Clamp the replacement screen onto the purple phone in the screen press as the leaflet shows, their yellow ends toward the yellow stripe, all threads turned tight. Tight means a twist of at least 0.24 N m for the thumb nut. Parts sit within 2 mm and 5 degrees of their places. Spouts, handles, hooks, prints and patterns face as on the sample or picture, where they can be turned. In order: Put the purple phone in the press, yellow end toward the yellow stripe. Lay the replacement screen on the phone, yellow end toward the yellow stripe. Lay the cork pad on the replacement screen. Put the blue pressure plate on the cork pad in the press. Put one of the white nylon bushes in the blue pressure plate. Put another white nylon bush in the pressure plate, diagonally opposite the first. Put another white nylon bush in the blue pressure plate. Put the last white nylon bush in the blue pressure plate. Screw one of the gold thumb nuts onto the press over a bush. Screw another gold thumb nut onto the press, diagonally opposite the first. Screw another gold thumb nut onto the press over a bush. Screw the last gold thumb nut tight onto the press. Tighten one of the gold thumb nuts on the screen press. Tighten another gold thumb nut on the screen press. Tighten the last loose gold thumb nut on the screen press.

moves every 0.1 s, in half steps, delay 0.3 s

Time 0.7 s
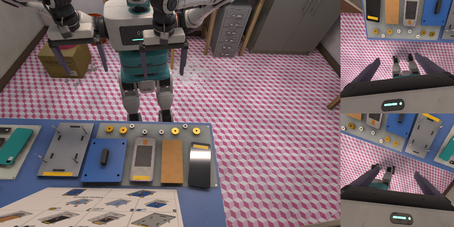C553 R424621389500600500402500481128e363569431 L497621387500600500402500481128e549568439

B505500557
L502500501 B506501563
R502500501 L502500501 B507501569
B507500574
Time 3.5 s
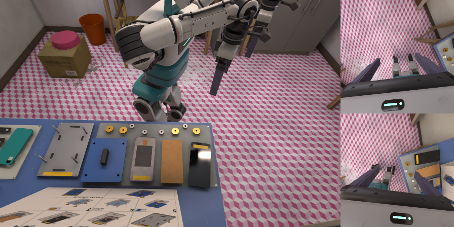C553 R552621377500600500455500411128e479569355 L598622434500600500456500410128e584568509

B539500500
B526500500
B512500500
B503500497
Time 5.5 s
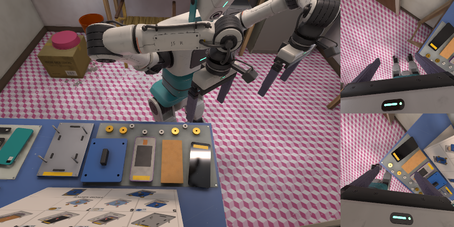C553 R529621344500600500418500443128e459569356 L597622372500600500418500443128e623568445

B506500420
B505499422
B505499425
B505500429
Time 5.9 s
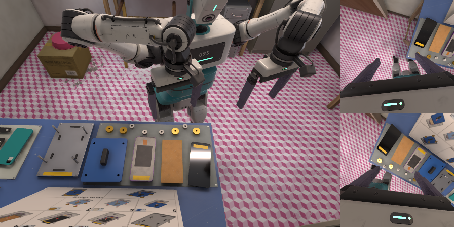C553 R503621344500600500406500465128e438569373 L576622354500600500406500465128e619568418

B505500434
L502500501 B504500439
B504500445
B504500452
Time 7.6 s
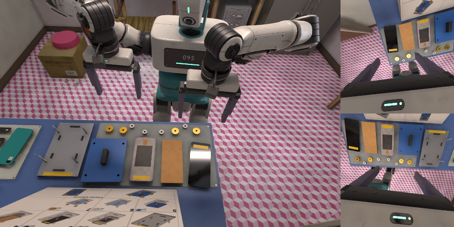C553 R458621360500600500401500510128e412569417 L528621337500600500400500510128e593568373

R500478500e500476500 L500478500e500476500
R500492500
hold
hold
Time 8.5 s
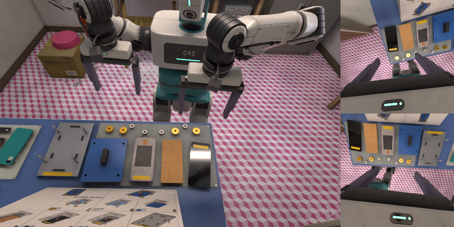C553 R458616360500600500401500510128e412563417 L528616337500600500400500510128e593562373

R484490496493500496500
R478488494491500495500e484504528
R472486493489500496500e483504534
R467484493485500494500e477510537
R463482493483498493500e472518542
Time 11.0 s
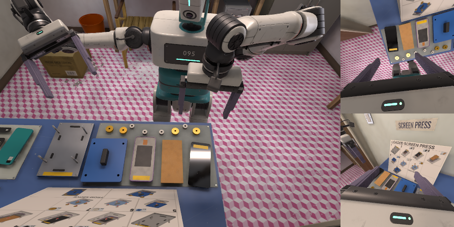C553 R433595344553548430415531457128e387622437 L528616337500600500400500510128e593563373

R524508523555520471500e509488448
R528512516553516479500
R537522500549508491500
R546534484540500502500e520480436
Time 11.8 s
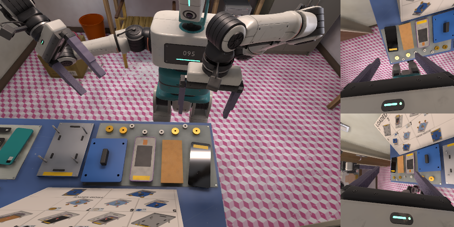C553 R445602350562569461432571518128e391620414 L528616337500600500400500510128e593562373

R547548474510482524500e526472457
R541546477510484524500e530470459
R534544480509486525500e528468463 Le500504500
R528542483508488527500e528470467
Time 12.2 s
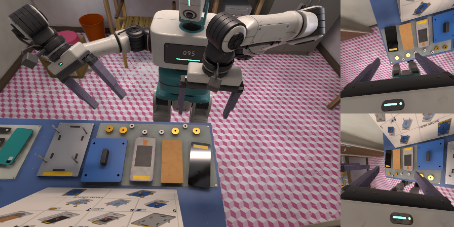C553 R456613342554581479420558517128e397614401 L528616337500600500400500510128e593562373

R522536485506488526500e528466470
R516536488506490526500e528470474
R509530489505492524500e526470478
R504526489503492523500e524470481
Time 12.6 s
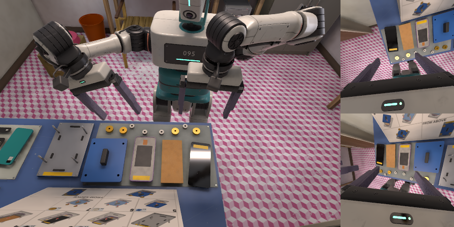C553 R464622338539591490409540511128e404607393 L528616337500600500400500510128e593562373

R500522491503494523500e521472487
R499518493503496520500e521476487
R498514492501496519500e519476490
R495512493502496517500e518478492
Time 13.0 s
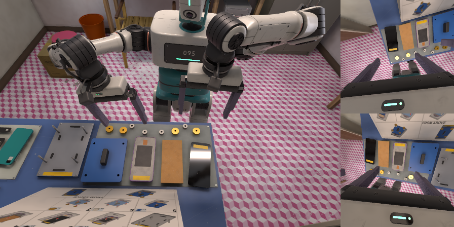C553 R466629335522597497403522506128e409601387 L528616337500600500400500510128e593562373

R494510494501498514500e516482493
R493508496500498512500e513484493
R495506497500498509500e508488498
R497502498502498505500
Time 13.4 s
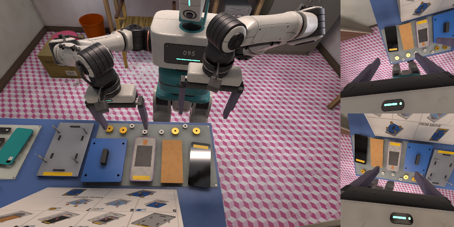C553 R466633334508600499400508503128e414596385 L528616337500600500400500510128e593563373

R498500499501500503500
hold
hold
R504512497500500500474e499494502 L513504501500494500500
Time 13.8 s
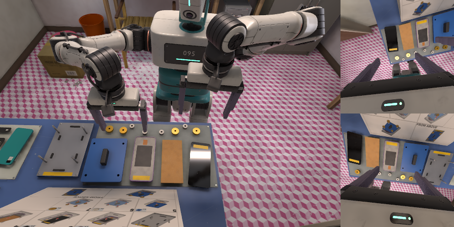C553 R465634333501600500400501502128e416593384 L528616337500600500400500510128e593563373

R510528494e501490503 L534508501500488500500
R521550491e502506497 L563514503500484500500
R529570489e505524487 L586520502500480500500
R533584486e508532482 L599524503500476500500
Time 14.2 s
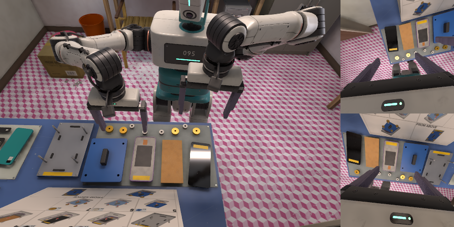C553 R465635333500600500400500502128e416593384 L529616337500600500400500508128e594562373

R533592486 L604526503500476500500
R529596489 L607526505500478500500
R526596490 L608526503501478498500e581526536
R521590491 L606526502501476498500e572528538
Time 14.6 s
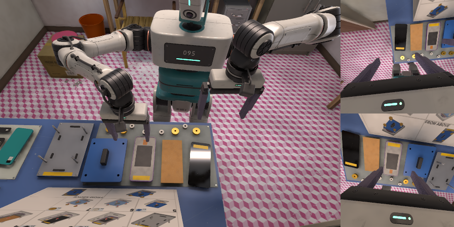C553 R470649330500600500400500502102e418596382 L546620337500600500400500493128e610564377

R515582494 L605526504501476498500e570532539
R508560498 L605526504501476498500e567538540
R503538499 L605526504501476498500e563542540
R500518500 L603524505501478498500e556542539
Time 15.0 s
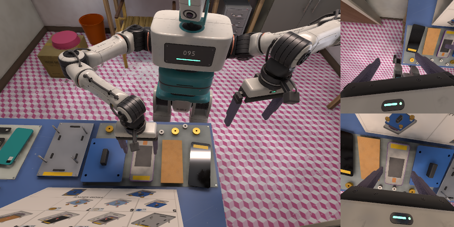C553 R476670328500600501400500502102e420605378 L570626338499600499403499476128e628570384

Re498510499 L592522503500478500500e547540538
L570518502501482498500
L543510501501488498500
L521504500501494498500
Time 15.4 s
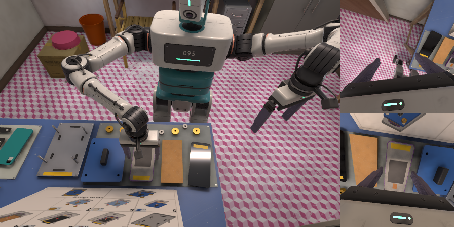C553 R477679328500600500400500502102e420610377 L592632339500600500409499459128e643579393

hold
hold
hold
R498502499
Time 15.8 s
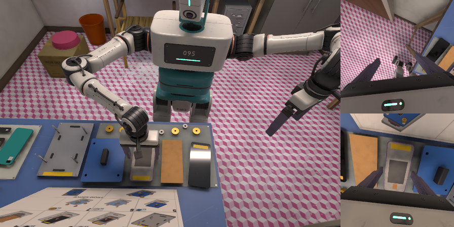C553 R477680328500600500400500502102e420611377 L603635339499600500413500450128e648584397

R498506499
R500512500
R500512500
R500510500
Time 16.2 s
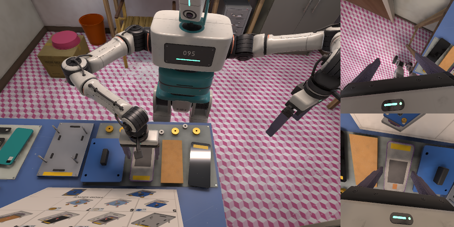C553 R477680327500600500400500502102e420611377 L603635339500600500413500450128e648584397

R500508500
hold
hold
R500500500500500500486
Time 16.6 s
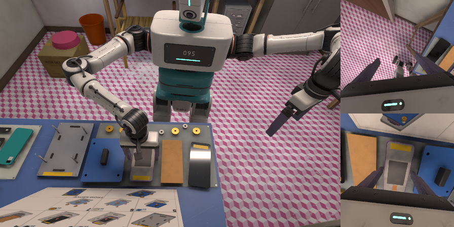C553 R477682327500600500400500502102e420612377 L603635339500600500413500450128e648584397

hold
hold
hold
hold
hold
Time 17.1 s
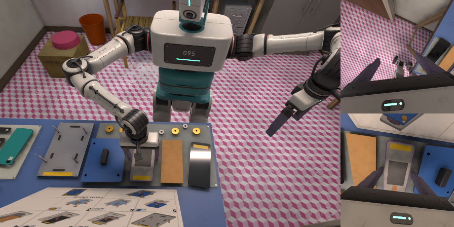C553 R477682327500600500400500502101e420612377 L603635339500600500413500450128e648584397

R500500500500500500497
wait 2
R500484500
R497468501
R485448503
R468438505
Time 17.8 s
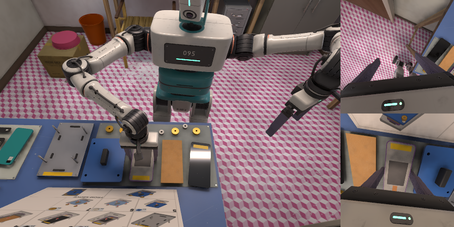C553 R477682328500600500400500502091e420612377 L603635339500600500413500450128e648584397

R441440508
R418450511
R402464511e446484552
R394476514
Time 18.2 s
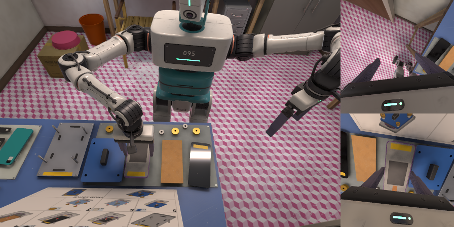C553 R472671328500600500400500502091e418608379 L603635339500600500413500450128e648584397

R393486515 L500500500
R391490515
R389496514
R389498514499498502500
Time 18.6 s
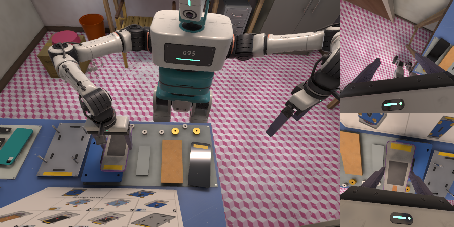C553 R450664331501600500400501502091e407605390 L603635339500600500413500451128e648584397

R391500515e471502548
R391500515e476502544
R391500515e479504541
R393502515e483506534
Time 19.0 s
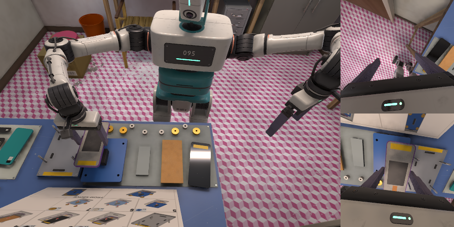C553 R426663334500600499400500501091e397608401 L603635339500600500413500450128e648584397

R406510512e488508525
R426524509e491510520
R457552503e494514510
R483572502e495520509
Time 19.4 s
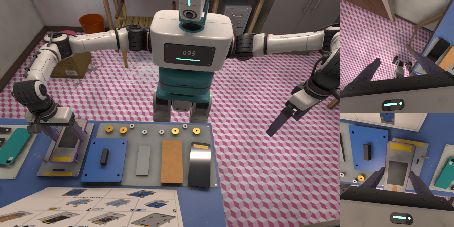C553 R403663338500600500400500501091e393608411 L603635339500600500413500450128e648584397

R497564501e497516505
R502542501500500500500
R503520499
hold
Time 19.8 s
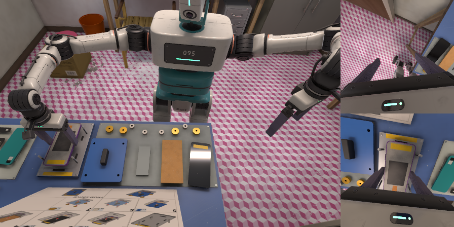C553 R395675339500600500400500501091e391612414 L603635339500600500413500450128e648584397

hold
R500498500
hold
R500502500
R499506502
R499508502
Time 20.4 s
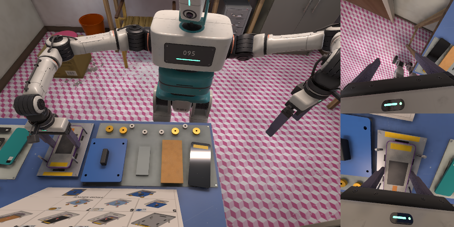C553 R395679339500600500400500501091e391613414 L603635339500600500413500450128e648584397

R500508500
R500508500
R500508500
hold
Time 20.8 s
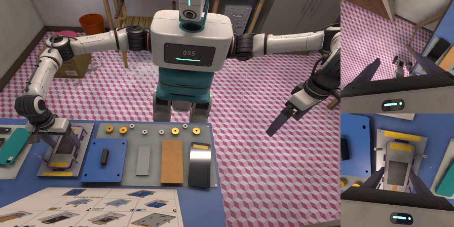C553 R395681339500600500400500501091e391613414 L603635339500600500413500450128e648584397

R500502500
hold
hold
R500502500500500500511
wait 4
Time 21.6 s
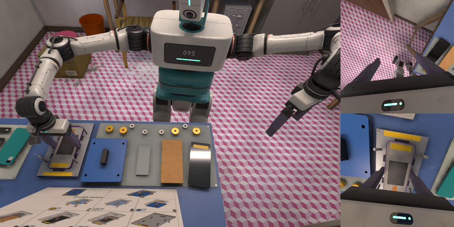C553 R395682339500600500400500501091e391614414 L603635339500600500413500450128e648584397

hold
hold
hold
R500484500500498500500
R505468498500494500500
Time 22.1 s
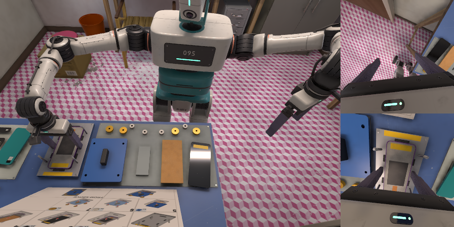C553 R395682339500600500400500501102e391614414 L603635339500600500413500450128e648584397

R523450497500478500500
R544440495500460500500
R571444492500446500500
R593456490500440500494
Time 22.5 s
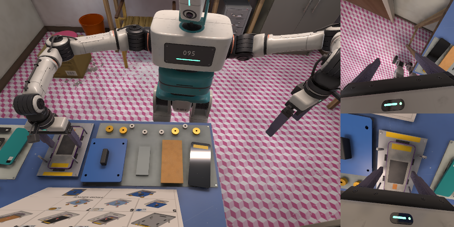C553 R396678339500600500400500497102e391613414 L603635339500600500413500450128e648584397

R603470489502438501500e518482464
R605480488502436501500e522484457
R607488489500436500500e524488456
R607492489501438498500e528492454
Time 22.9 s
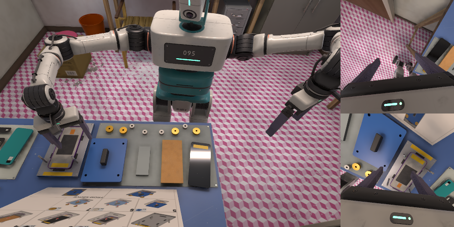C553 R412666337500600499410500457102e393610410 L603635339500600500413500450128e648584397

R607494489501438498500e532494451
R608498487501438498500e539490446
R608500487500438500500
R608500487498438499500
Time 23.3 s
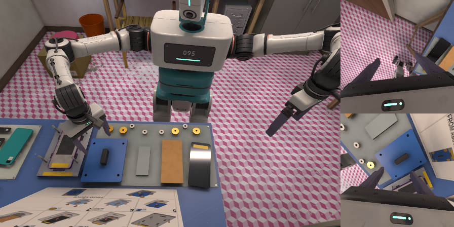C553 R436664334499600500440500420096e398607400 L603635339500600500413500450128e648584397

R607500489499438497500
R607500489501438498500
R608500487501438498500
R608502487500438500500e571492451
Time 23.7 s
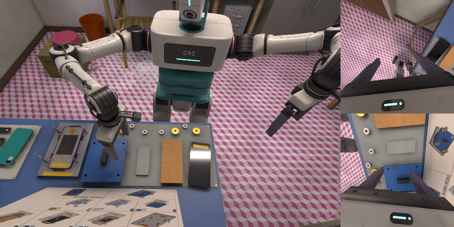C553 R459664331499600500483500401096e408606388 L603635339500600500413500450128e647584397

R607500489498438499500e573490456
R607500489498438499500e578494459
R605504488500438500500
R606506486500438500500
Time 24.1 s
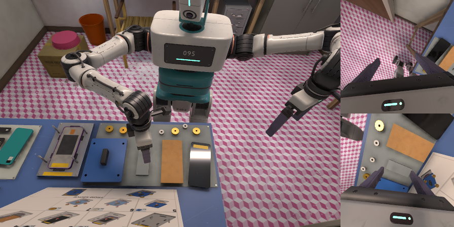C553 R483664329499600500530501405096e422605376 L603635339500600500413500450128e647584397

R608508487499438497500
R607512489499438497500
R605520488498438499500e595506487
R601528488498438499500
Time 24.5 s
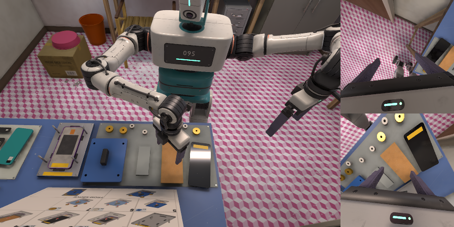C553 R506665326499600501571501429096e441605367 L603635339500600500413500450128e647584397

R586542489498444499500
R567554492498452499500
R538550494498470499500
R513536498498488499500
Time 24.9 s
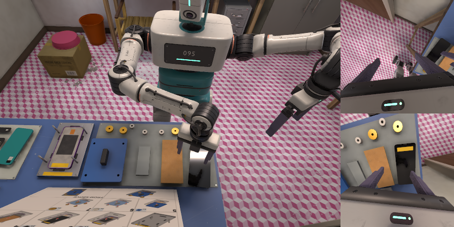C553 R529670324500600501595501468096e463607364 L603635339500600500413500450128e647584397

R501520498
hold
hold
hold
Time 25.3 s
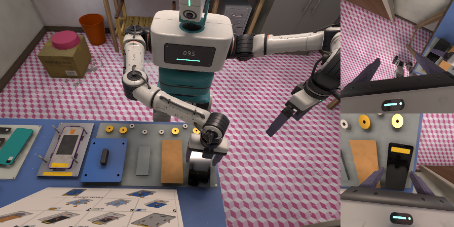C553 R536679323499600500599501487096e473613364 L603635339500600500413500451128e647584397

R500504500
R501508498
R501512498
R501512498
R500510500
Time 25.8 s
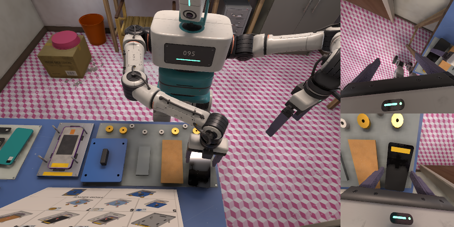C553 R536680323500600500599500487096e473613364 L603635339500600500413500450128e647584397

R500508500
hold
hold
R500500500500500500487
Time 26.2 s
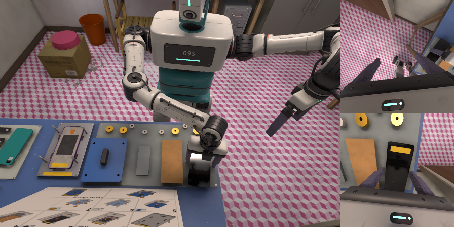C553 R536682322500600500599500487096e473615364 L603635339500600500413500450128e647584397

hold
hold
hold
hold
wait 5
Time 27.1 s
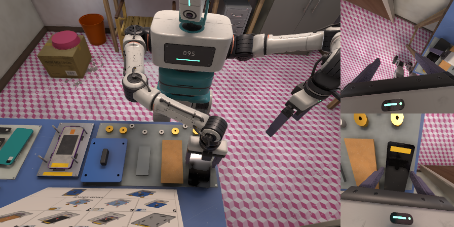C553 R536683322500600500599500486086e473615364 L603635339500600500413500450128e647584397

R500486500500500500496
R496470500
R480448503e480468498
R460436505500506500500e460460498
R433440508501524498500e432468499
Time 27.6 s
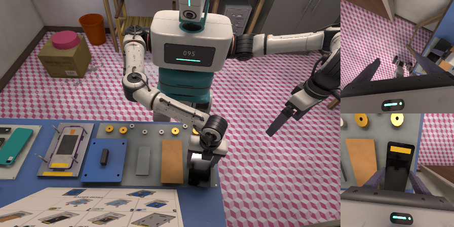C553 R536681322500600500599500486086e473615364 L603635339500600500413500450128e647584397

R412454510503542499500e413476504
R400466510502558501500
R397476511502566501500
R395484512502570501500
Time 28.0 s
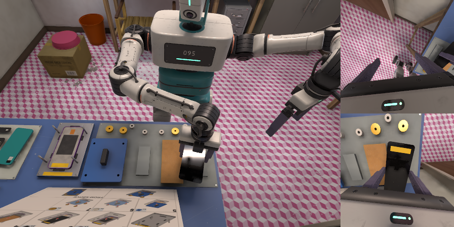C553 R525669324500600499597499475085e464608363 L603635339500600500413500450128e648584397

R394490514502570501500
R394494514502570501500e412492533
R395498512502570501500
R395498512502570501500
